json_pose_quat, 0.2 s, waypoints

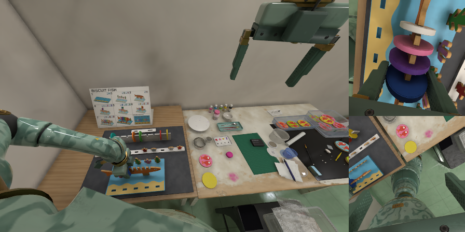R 398 -105 594, 0 0 -100, 0 -100 0, 110. L 252 300 114, 0 0 -100, 94 34 0, 54. Base. Camera 105 21 720, 67 18 -71, 26 -96 0
{"right": {"position": [0.398, -0.105, 0.594], "rotation": [0.000, -1.000, 0.000, 0.001], "gripper": 0.110}, "left": {"position": [0.252, 0.300, 0.114], "rotation": [0.002, -0.573, -0.820, -0.001], "gripper": 0.054}, "base": [0.000, 0.000, 0.000]}

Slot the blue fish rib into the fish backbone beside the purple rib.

{"left": {"position": [0.252, 0.300, 0.101], "rotation": [0.001, -0.573, -0.820, -0.002], "gripper": 0.053}}
